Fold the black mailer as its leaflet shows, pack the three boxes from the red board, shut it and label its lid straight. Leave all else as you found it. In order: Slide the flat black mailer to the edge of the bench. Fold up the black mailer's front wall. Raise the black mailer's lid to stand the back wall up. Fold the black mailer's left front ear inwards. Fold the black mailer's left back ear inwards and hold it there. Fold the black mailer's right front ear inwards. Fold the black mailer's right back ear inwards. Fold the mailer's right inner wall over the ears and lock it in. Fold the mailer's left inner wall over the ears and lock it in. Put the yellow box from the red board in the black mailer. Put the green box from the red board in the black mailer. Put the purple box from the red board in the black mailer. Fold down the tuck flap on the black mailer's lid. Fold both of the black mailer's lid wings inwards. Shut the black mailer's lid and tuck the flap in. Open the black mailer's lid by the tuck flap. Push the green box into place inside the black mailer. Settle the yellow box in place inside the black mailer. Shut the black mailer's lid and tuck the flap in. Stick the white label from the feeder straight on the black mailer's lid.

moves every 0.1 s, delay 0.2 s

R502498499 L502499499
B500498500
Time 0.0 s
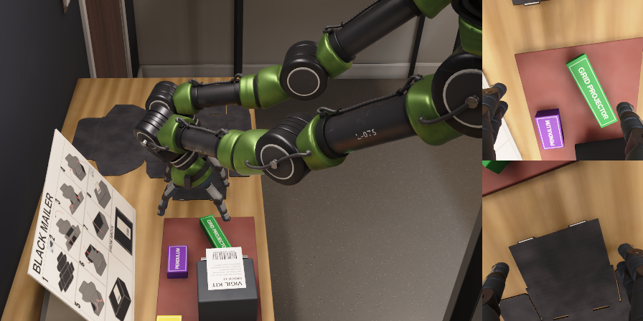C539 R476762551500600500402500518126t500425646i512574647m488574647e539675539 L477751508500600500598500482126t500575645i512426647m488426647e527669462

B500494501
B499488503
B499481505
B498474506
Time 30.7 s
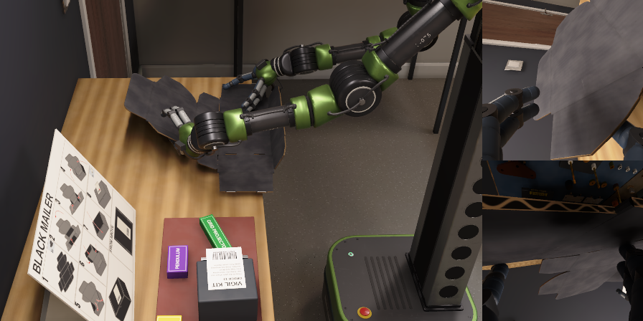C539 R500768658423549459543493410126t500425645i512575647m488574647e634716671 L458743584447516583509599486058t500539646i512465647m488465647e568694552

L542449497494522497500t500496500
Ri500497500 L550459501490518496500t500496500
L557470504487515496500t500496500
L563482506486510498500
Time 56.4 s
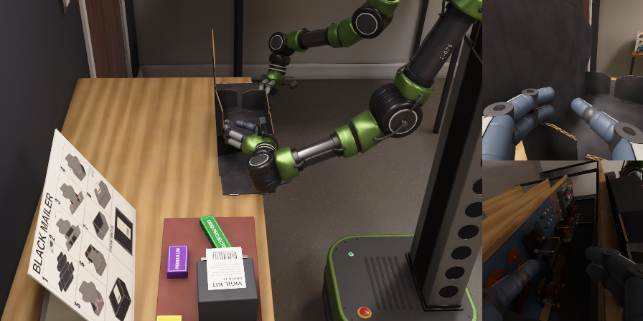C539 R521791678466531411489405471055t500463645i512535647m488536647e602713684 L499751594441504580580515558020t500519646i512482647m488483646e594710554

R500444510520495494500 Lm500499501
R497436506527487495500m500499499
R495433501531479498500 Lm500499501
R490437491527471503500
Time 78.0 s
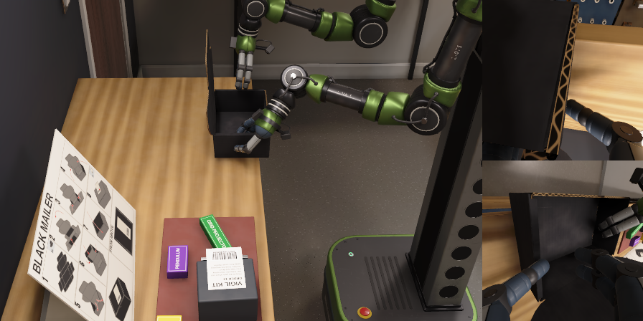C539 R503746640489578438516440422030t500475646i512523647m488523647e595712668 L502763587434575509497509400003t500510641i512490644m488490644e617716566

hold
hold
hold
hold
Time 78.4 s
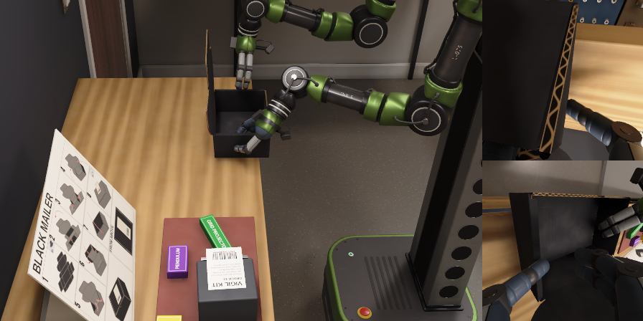C539 R503746640489578438516440422030t500475646i512523647m488523647e595712668 L502763587434574511496511401003t500510641i512490644m488490644e618716565

L500506502497498504500t500486494i500512494m500519489
Rt500476502 L500511502494496508500t500489497i500509496m500517491
L501517502492494509500t500492498i500507497m500515492
L501522502493494508500t500494499i500506498m500514492
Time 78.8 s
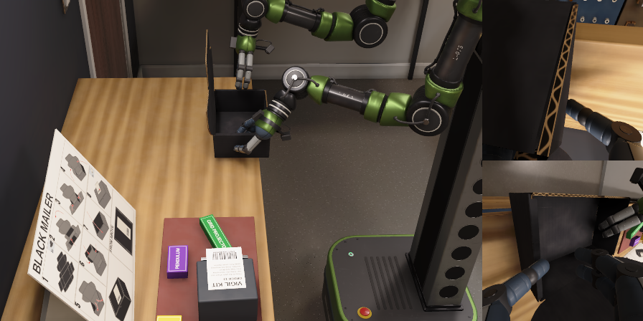C539 R503746640489578438516440422030t500475646i512523647m488523647e595712668 L502763587433573510496510401003t500510641i512490644m488490644e618716565

L500525502494495504500i500503499m500512494
L500524501495496501500t500493498i500502500m500510495
Lt500490495i500504498m500502500
Lt500490496i500503499
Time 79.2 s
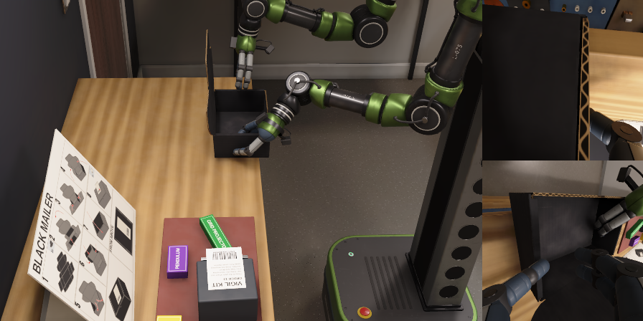C539 R503746640489577438516440422030t500475646i512523647m488523647e595712668 L502765588426567501501503400005t500513643i512491644m488492642e618716566

Rt500477502 Lt500489496i500505498m500504500
Rt500478502 L500518500
L500517500498498503500
Lt500490496
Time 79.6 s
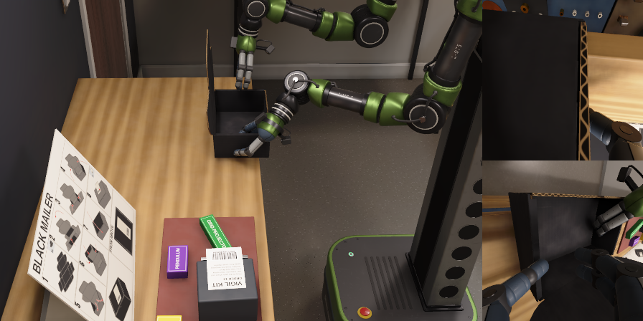C539 R503746639489577438517440422031t500474646i512523647m488523647e595712668 L502766587428570500501502400005t500512643i512490644m488490643e617716567

Rt500479502
hold
R500508502 L499515500t500488495i500507498m500507498
R499496503500502498500t500479503 L499510500499499502500t500485494i500509497m500509497
R497482506500504498500 L499504499500500501500t500485493i500509496
R496471524t500481502 L500502495500501500500t500484493i500510496m500510496
R494464545 L501502489499502501500
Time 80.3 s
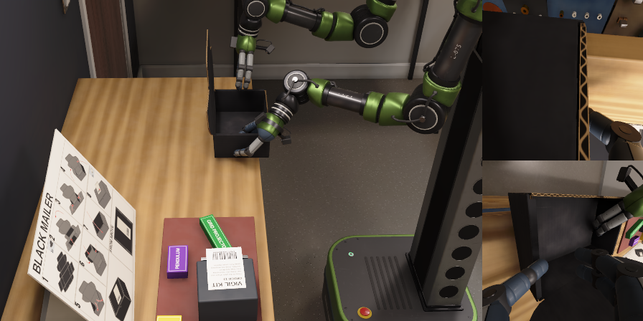C539 R503745639489577438516439422033t500472647i512523647m488523647e595712668 L502766587429571501501502400004t500512643i512491644m488490644e617716567

R495466563t500508499 L503502484
R496473569t500517498 L504503481499502502500
R499483554t500517498 L505503484
R500491532t500510498
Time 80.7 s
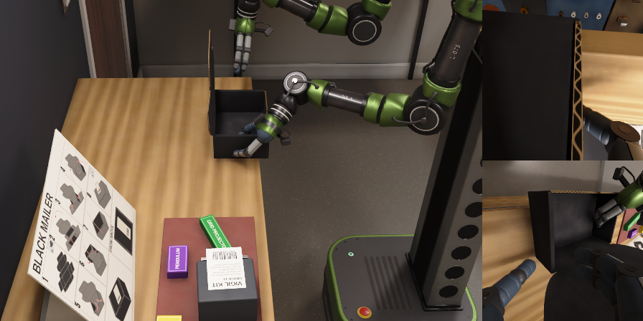C539 R501736653488577438513439422044t500462648i512523647m488523647e592711671 L501766586430571502499502400004t500511643i512490645m488490644e618716566

Rt500505499
L502503495
hold
Li500512495
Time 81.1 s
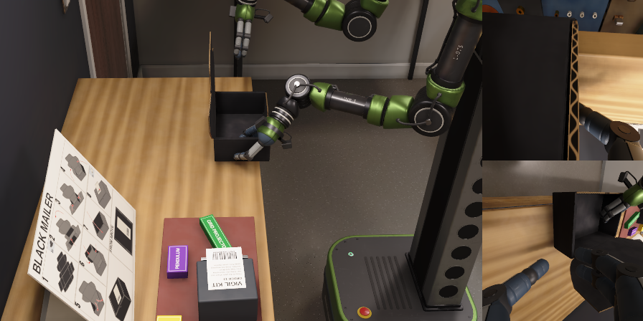C539 R502733663488577438513439422030t500475646i512523647m488523647e590710675 L502766583429571503498502400004t500511643i512489645m488490644e620716564

hold
hold
R501500498
R501500497
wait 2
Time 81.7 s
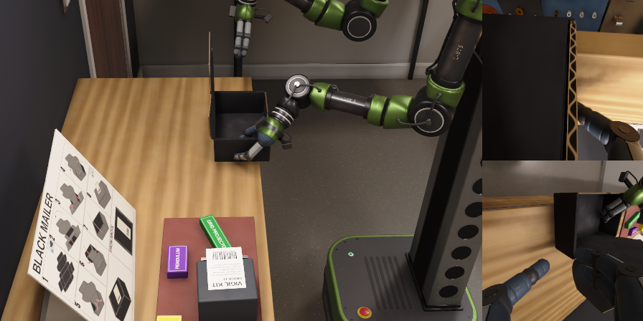C539 R501733664488578438513439422030t500476646i512523647m488523647e590710675 L502766583429571503498502400004t500511643i512489645m488490644e620716564

hold
hold
B501503500
B505513500
B510528499
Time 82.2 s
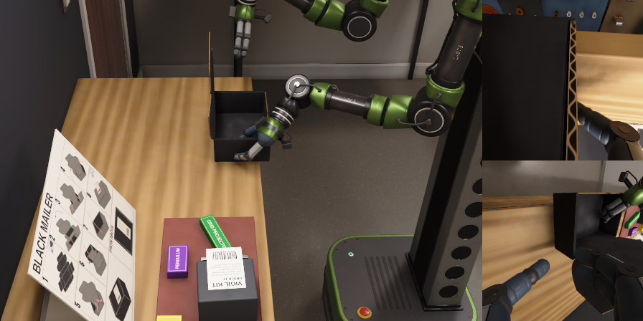C539 R501733663488578438513439422030t500476646i512523647m488523647e590710674 L502766583429571502498502400004t500511643i512489645m488490644e620716564

B514542499
B517552499
B519558499
B520559498
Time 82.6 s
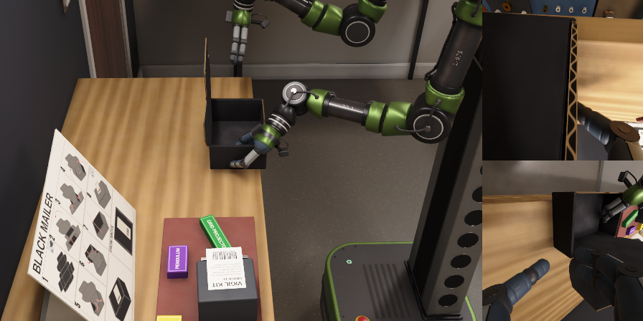C539 R498733652488577438513439422030t500476646i512523647m488523647e587710665 L498766571429570502498502400004t500511643i512489645m488490644e618716554

B518554499
B515545499
B511533499
Lt500486494i500513494 B507518499
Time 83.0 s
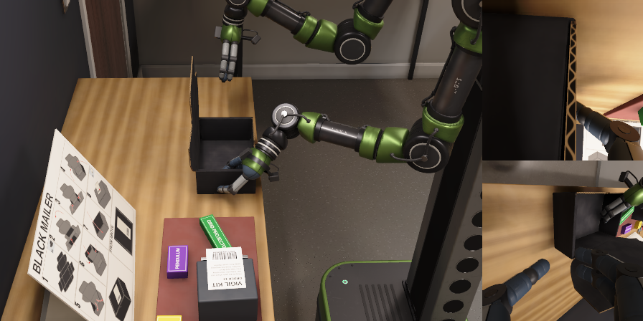C539 R491733627488578439512440421030t500476646i512523647m488523647e581710641 L491766547429570503498503400004t500511643i512489645m488490644e611716531

hold
R501500504
hold
hold
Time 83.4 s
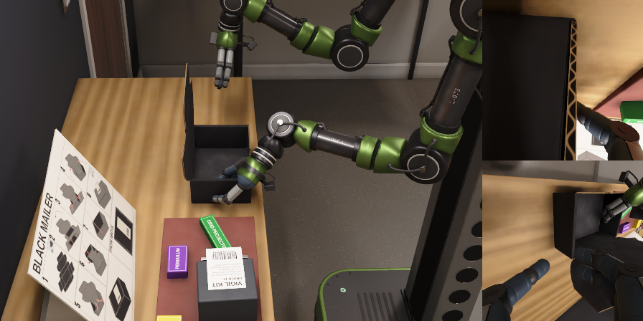C539 R489733621487578438512440421030t500476646i512523647m488523647e578710632 L489766540429570503498502400004t500511643i512490645m488490644e608716521

hold
hold
L500506498500500500500t500490495i500509496m500508497
L501511499t500493497i500506497m500505498
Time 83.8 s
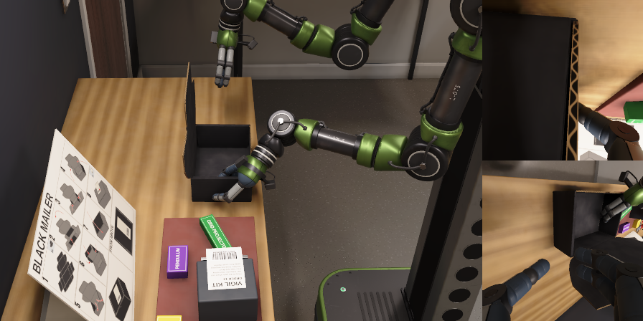C539 R489733622487578438512439421030t500476646i512523647m488523647e578710633 L489766541429570504497502400004t500511643i512490645m488490644e608716522

L501512499t500498499i500502499m500502499
Lt500501500i500499500m500499500
Lt500502500i500498500m500498500
Lt500502500i500497500m500497500
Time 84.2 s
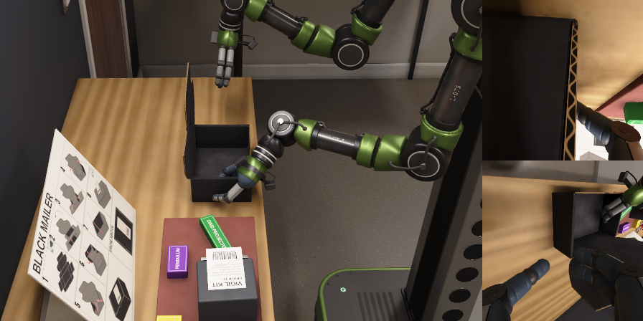C539 R489733622487578438512439421030t500476646i512523647m488523647e578710632 L489766541429571504497502400006t500512643i512489644m488490644e607716522

Lt500502500i500496501m500497500
L501509497
Li500496501
L501507497t500504501i500491502m500495501
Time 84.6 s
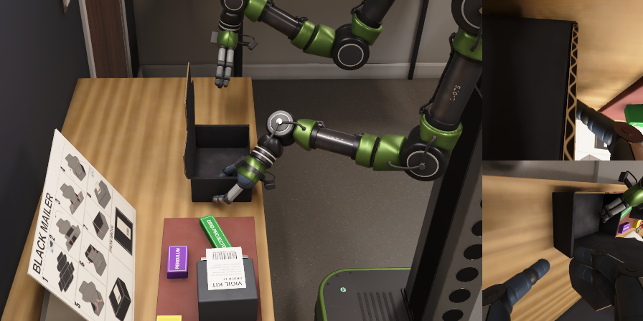C539 R489733622487578438512439421030t500476646i512523647m488523647e578710632 L489767541431572504497503400011t500515643i512488644m488486644e607716522

L501497497t500507501i500488503m500493501
L500485497i500486504m500493502
L500467497t500505501i500486503
L500450498t500503501i500494501m500497501
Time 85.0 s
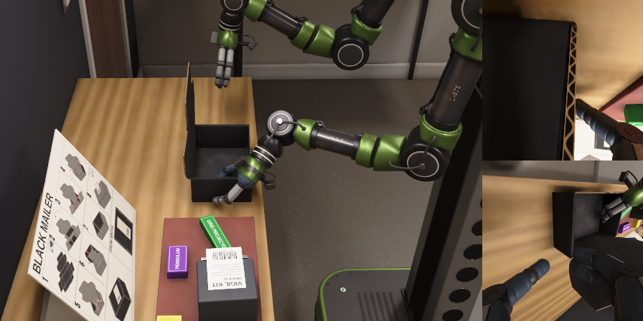C539 R489733622487578438512439421030t500476646i512523647m488523647e578710632 L489766541431572504497503400024t500521644i512479646m488480645e607716522

L502439499i500501500
L503435496t500506500i500499499m500494500
L506438478499499497500t500514500i500491499m500486500
L509446456498499493500t500519500i500484500m500481500
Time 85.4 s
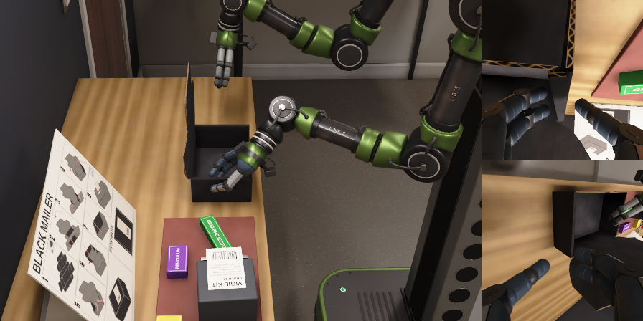C539 R489733622487578438512439421030t500476646i512523647m488523647e578711632 L489753541429571504497502400031t500524645i512474647m488477646e608717521

L511459434497498489500i500486500
L511471420497498486500
L506481412497498486500
L501487408498498485500
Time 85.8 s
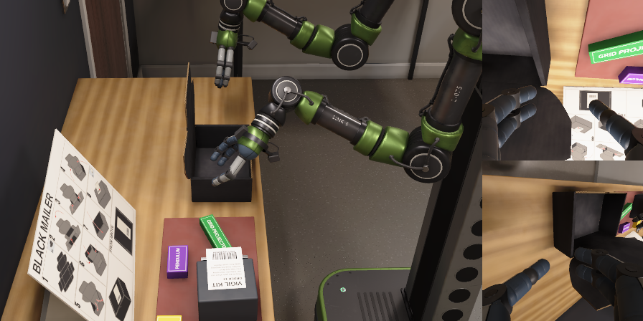C539 R489733622487578438512439421030t500476646i512523647m488523647e578710632 L491737528435576501498500400065t500542645i512459647m488460647e608716521

L495492407498498486500
L490495406499498486500
L486499407499498487500
L483502407500498487500
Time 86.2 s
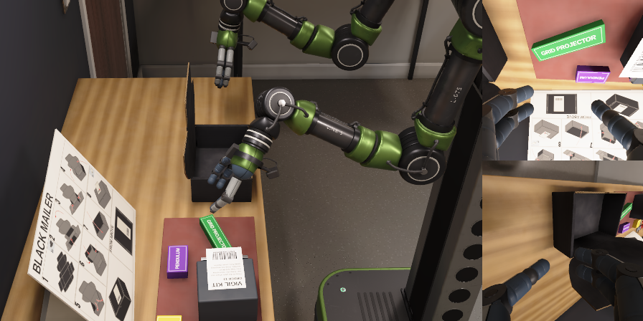C539 R489733621487578438512439421030t500476646i512523647m488523647e578710632 L490733501447585499500498400069t500543645i512458646m488458646e602716519

L479508408500498487500
L476513410501498488500
L471521414502498488500
L467529419502498489500
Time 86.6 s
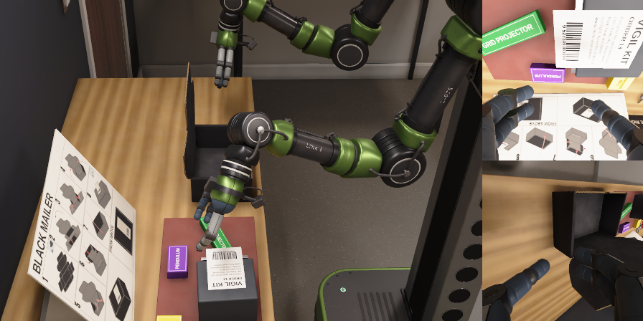C539 R489733621487578438512439421030t500476646i512523647m488523647e578710632 L483735474459591497501498400069t500543645i512458646m488458646e588712512

L465539426502498490500
L468544435502498492500
L477536455501499494500
L488522475
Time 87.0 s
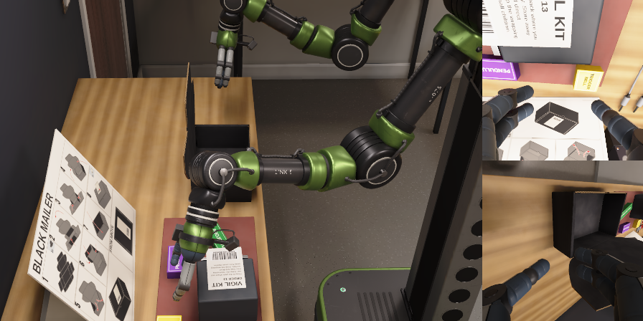C539 R489733621487578438512439421030t500476646i512523647m488523647e578711632 L472744449471596499503500400069t500543645i512458646m488458646e571703501

hold
hold
hold
hold
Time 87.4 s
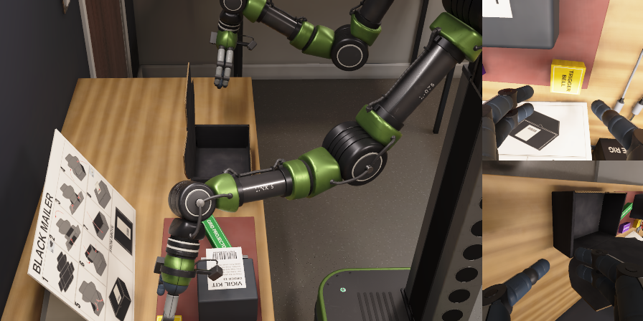C539 R489733621487578438512439421030t500476646i512523647m488523647e578711632 L468752440475597500503500400069t500543645i512458646m488458646e561695494

L502510498
L503521496500501501500
L504529495
L503531497t500499500i500501500m500501500
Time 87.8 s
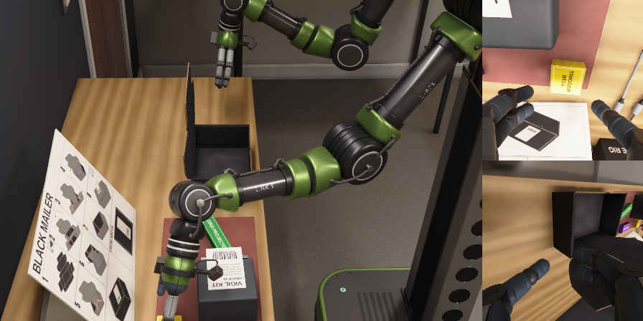C539 R489733621487578438512439421030t500476646i512523647m488523647e578711632 L468753440475597499503500400069t500543645i512458646m488458646e561695494

L503527499t500496500i500503500m500503500
L502521500500500500500
L502513501t500489500i500511500m500511500
Lt500488500i500512500m500512500
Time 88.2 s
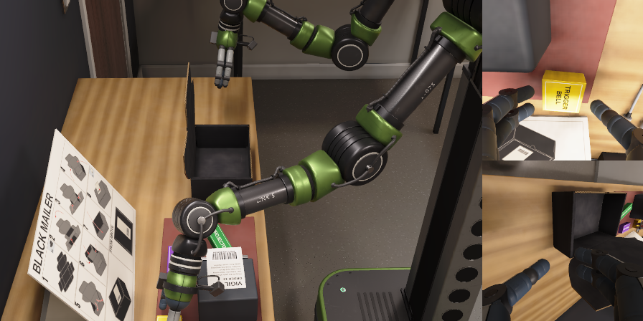C539 R489733621487578438512439421030t500476646i512523647m488523647e578711632 L468762439474597500502500400065t500541645i512459646m488459646e561694493

L501502501t500489500i500512500m500512500
Lt500497500i500502500m500502500
Lt500495498i500503499m500503499
Lt500491497i500506498m500506498
Lt500491498
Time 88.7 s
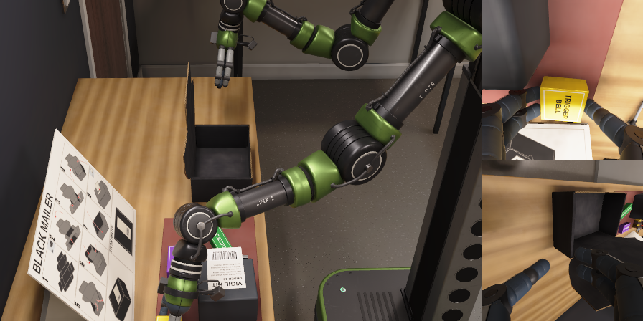C539 R489733621487578438512439421030t500476646i512523647m488523647e578711632 L468764439474597500502500400047t500532645i512468647m488468647e560694492

L501498501t500490499i500508499m500508499
L501492501
L502483502t500491498
L504464508500503500500
L507447517501506500500
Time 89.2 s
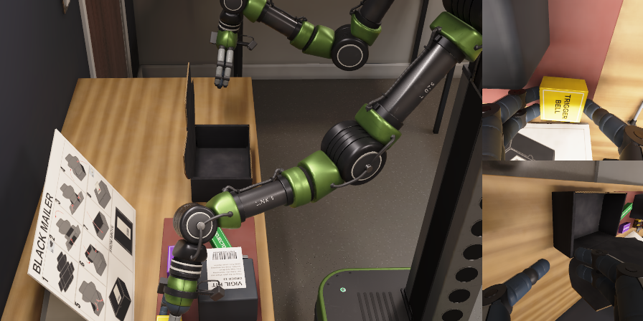C539 R489733621487578438512439421030t500476646i512523647m488523647e578711632 L468764439474597500502500400045t500530645i512468646m488469646e560694492

L514441533501512500500
L519443549502517499500
L525451562502520499500
L526457569502522499500
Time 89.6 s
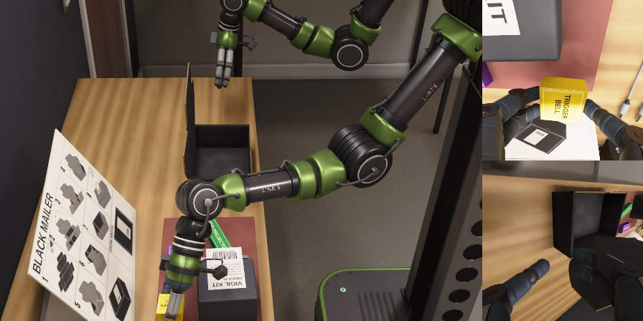C539 R489733621487578438512439421030t500476646i512523647m488523647e578711632 L470750444474597502496501400045t500530645i512468647m488469647e564698495

L526464574502523499500
L525470577502524499500
L522476579502524499500
L520481581502524499500
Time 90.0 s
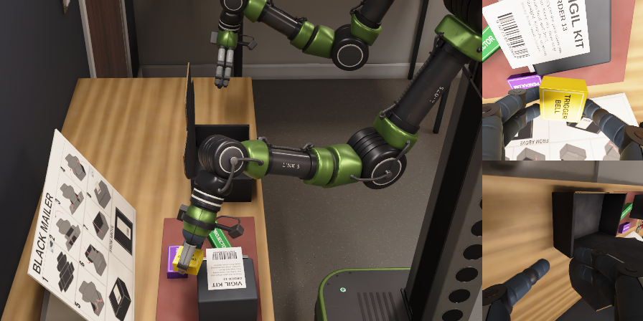C539 R489733621487578438512439421030t500476646i512523647m488523647e578711632 L478737464476597509474502403045t500530645i512468647m488469647e574706503

L518485583501524499500
L517489584501525499500
L515493585501525499500
L513495584501525500500
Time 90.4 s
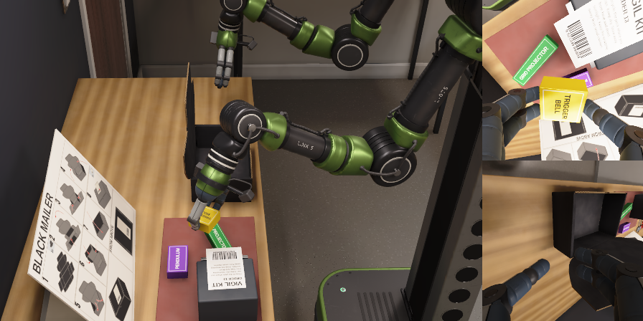C539 R489733621487578438512439421030t500476646i512523647m488523647e578710632 L486731492481597516448504414045t500530645i512468647m488468647e584711512

L512498584501525500500
L511499584501525500500
L510501585501525500500
L509503585501525500500
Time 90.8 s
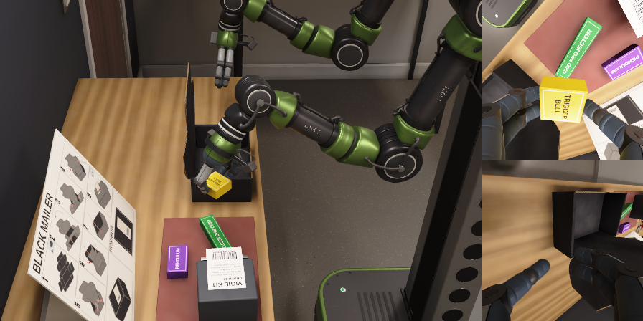C539 R489733621487578438512439421030t500476646i512523647m488523647e578710632 L490730517486597520428504431045t500530645i512468647m488469647e589713518

L507505585501525501500
L505507585501525501500
L503511584501525501500
L500514583501525501500
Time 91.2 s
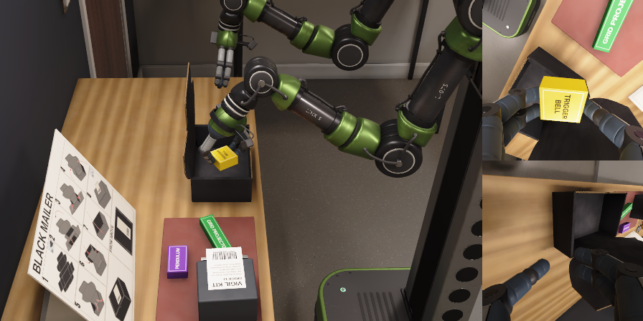C539 R489733621487578438512439421030t500476646i512523647m488523647e578710632 L493731539491597523414504449045t500530645i512468647m488469647e591713522

L497519582501525502500
L494522581500525502500
L492525580500525503500
L491525576501524503500
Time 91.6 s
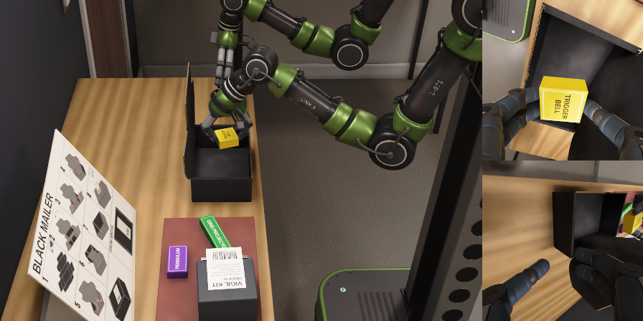C539 R489733622487578438512439421030t500476646i512523647m488523647e578710632 L494736565496597525404503473045t500530645i512468647m488469647e589713527

L493520556501518502500
L496512533
L499504514501505501500
L501501503
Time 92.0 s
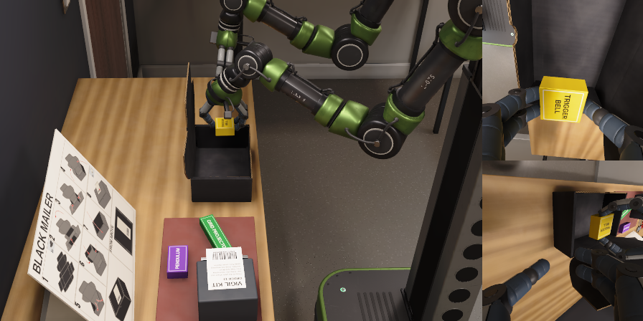C539 R489733622487578438512439421030t500476646i512523647m488523647e578710632 L492743586500597525400501496045t500530645i512468647m488469647e585710534

hold
hold
hold
hold
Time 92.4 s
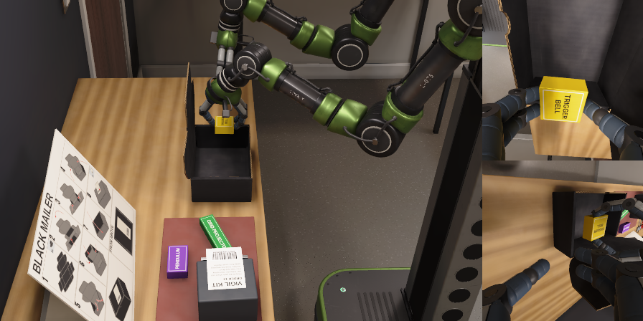C539 R489733622487578438512439421030t500476646i512523647m488523647e578711632 L492744588500597526400500499045t500530645i512468647m488469647e584710535

L501499499
L502498499
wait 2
L502499499
hold
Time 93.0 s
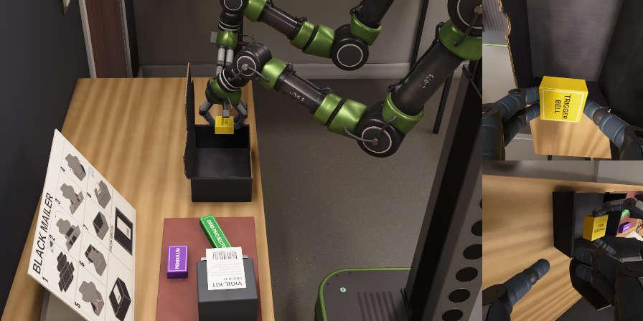C539 R489733622487578438512439421030t500476646i512523647m488523647e578710632 L492743588500597526400500499045t500530645i512468647m488469647e585710535

hold
L499518499
L498535499500499500500
L497548499
L498548499
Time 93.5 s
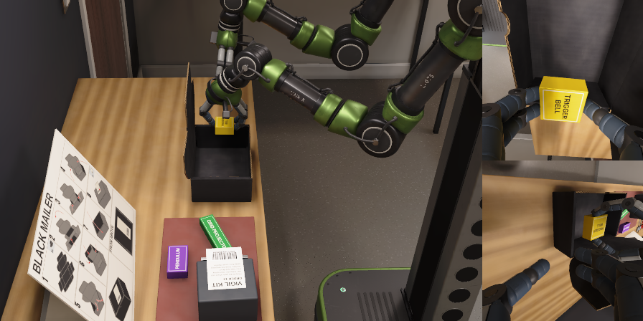C539 R489733622487578438512439421030t500476646i512523647m488523647e578710632 L492745588500597526400500499045t500530645i512468647m488469647e585710535

L499542499
L501534499
L501526499
L501519499t500494499i500506499m500506499
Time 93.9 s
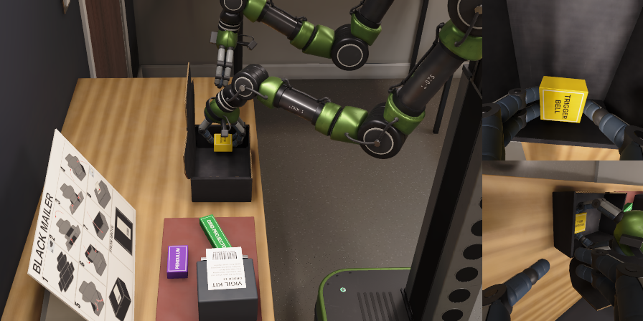C539 R489733622487578438512439421030t500476646i512523647m488523647e578710632 L491760588500597526400501498045t500530645i512468647m488469647e585710534

L501512500t500498500i500502500m500502500
L501507500t500501500i500499500m500499500
Lt500502500i500498500m500498500
L501500499t500503500i500497500m500497500
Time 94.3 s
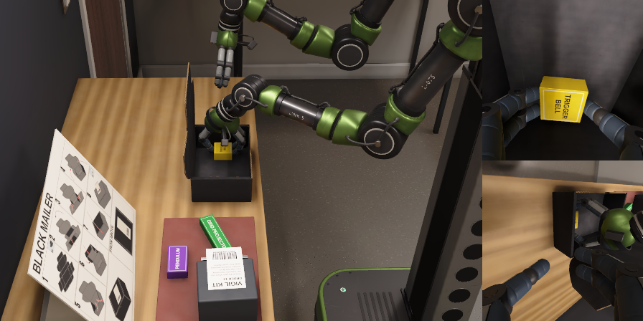C539 R489733622487578438512439421030t500476646i512523647m488523647e578710632 L491766588500597526400501498046t500531645i512468647m488468647e586710534

L501499499t500504500i500496500m500496500
L501496499t500505500
L501489499
L501479499
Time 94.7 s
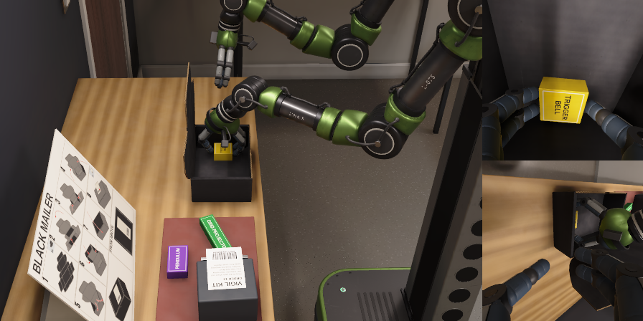C539 R489733622487578438512439421030t500476646i512523647m488523647e578710632 L491766588500597526400501498054t500535645i512465647m488465647e586710534

L501464500
L502451497t500499500i500501500m500501500
L509445485498498500500t500496500i500503500m500503500
L517447469497496500500t500498500i500502500m500502500
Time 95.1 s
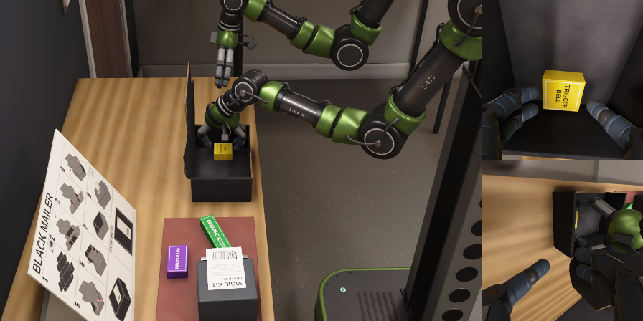C539 R489733622487578438512439421030t500476646i512523647m488523647e578710632 L491758588500597526400500498057t500538645i512463647m488463647e586710534

L525462448495492500500t500496500i500503500m500503500
L530477432494490500500t500501500i500500499m500500499
L528490420493489499500t500501500i500499500m500499500
L523496414492488498500i500499500m500499500
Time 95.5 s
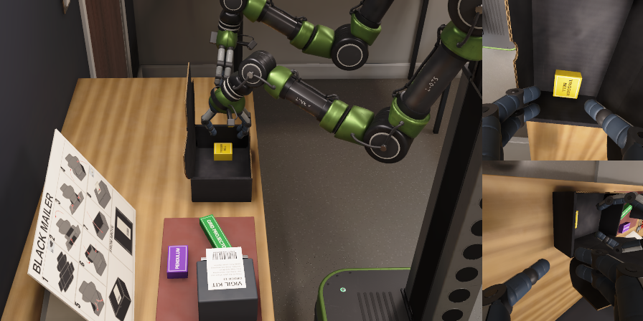C539 R489733622487578438512439421030t500476646i512523647m488523647e578710632 L495745579498597523400500493052t500535645i512466647m488466647e588712532

L516499411492488498500
L510500410492487498500
L504501410492487498500
L500503409492487497500
